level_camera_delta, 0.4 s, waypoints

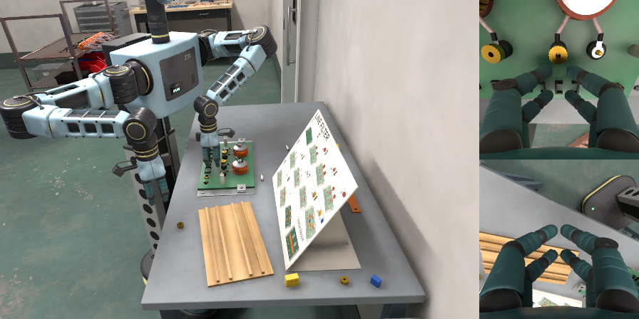R -259 563 737, 0 100 0, -42 0 91, 3, tips 19 -9 131, 19 9 131, -19 9 131, -19 -10 131. L -139 667 1075, 1 100 1, -1 1 -100, 16, tips 19 16 131, 19 -16 131, -19 -16 131, -19 16 131. Base. Camera 713, -3 53 85, 100 6 0

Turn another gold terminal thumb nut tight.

R503500501500500500501t500500500i500501499m500500500r500500500 L541500507500500501499t500499500i500501500m500500500r500500500 B500500500
